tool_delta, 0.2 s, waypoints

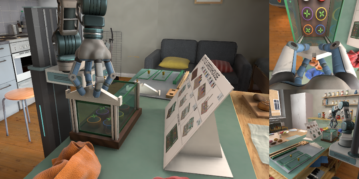R -131 238 641, -4 99 -13, 46 -10 -88, 47, tips 0 -33 157, 33 0 158, 0 34 158, -33 0 157. Base. Camera 1234, 0 35 94, 100 -1 0

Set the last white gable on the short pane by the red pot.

R499501493500500500499t500500500i500500500m500500500r499500500 B500500500
